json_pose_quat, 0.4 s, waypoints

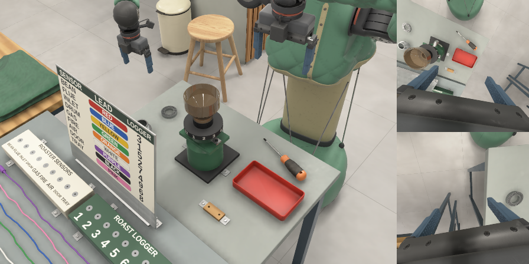R 502 -502 106, 0 4 -100, 3 100 4, 110. L 632 112 432, 0 0 -100, 0 100 0, 110. Camera 1343 394 989, -55 -42 -72, -56 83 -5
{"right": {"position": [0.502, -0.502, 0.106], "rotation": [0.002, 0.015, 1.000, 0.019], "gripper": 0.110}, "left": {"position": [0.632, 0.112, 0.432], "rotation": [0.001, 0.000, -1.000, -0.001], "gripper": 0.110}}

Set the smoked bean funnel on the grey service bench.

{"right": {"position": [0.573, -0.385, 0.164], "rotation": [-0.002, -0.071, 0.989, 0.130]}, "left": {"rotation": [0.000, 0.000, -1.000, 0.000]}}
